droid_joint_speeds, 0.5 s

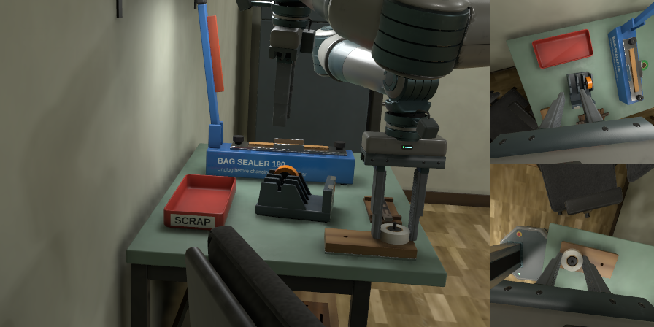R joints 78 -15 -94 92 -102 88 19, 402 238 37, 0 2 -100, 100 -2 0, 50. L joints 87 31 -74 104 92 -96 61, 593 100 202, 2 -14 -99, -20 -97 14, 38. Torso joints 677. Base. Camera 677 1210 412, -2 -96 -26, -100 1 4

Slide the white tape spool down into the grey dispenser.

[0.07, 0.28, 0.19, 0.42, -0.08, -0.12, 0.13, 0.69, 0.00, 0.00, 0.00, 0.01, 0.00, 0.00, 0.01, 0.70, 0.001, 0.000, 0.000, 0.000]
